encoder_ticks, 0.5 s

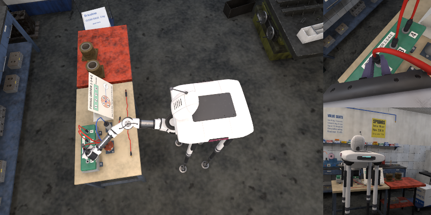R joints 13 104 -116 59 72 -73 91, 1000 49 199, 52 -44 -73, -64 -77 2, 18. Torso joints 683. Base. Camera 352 579 2018, -2 -42 -91, -99 12 -3
2199,3231,724,2718,2866,1222,3081,18,683,0,0,2048

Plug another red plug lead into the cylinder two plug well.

2199,3219,722,2721,2855,1227,3091,0,683,0,0,2048
